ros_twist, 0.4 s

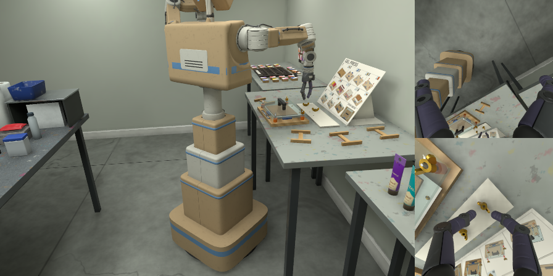R 495 -303 888, 0 0 -100, 100 -4 0, 28, tips 0 -23 146, 0 22 147. L 391 429 1130, 0 0 -100, 98 18 0, 126, tips 0 101 127, 0 -103 129. Base. Camera -1158 -1090 1412, 65 65 -40, 68 -73 -6

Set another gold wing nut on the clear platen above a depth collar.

right_twist: {linear: {x: 0.000, y: 0.000, z: -0.017}, angular: {x: 0.00, y: 0.00, z: 0.00}}
right_gripper: {position: 0.028}
right_thumb: {thumb_x: 0.000, thumb_y: 0.000, thumb_z: 0.000}
right_index: {index_x: 0.000, index_y: 0.000, index_z: 0.000}
left_twist: {linear: {x: 0.000, y: 0.000, z: 0.000}, angular: {x: 0.00, y: 0.00, z: 0.00}}
left_gripper: {position: 0.126}
left_thumb: {thumb_x: 0.000, thumb_y: 0.000, thumb_z: 0.000}
left_index: {index_x: 0.000, index_y: 0.000, index_z: 0.000}
cmd_vel: {linear: {x: 0.000, y: 0.000}, angular: {z: 0.000}}
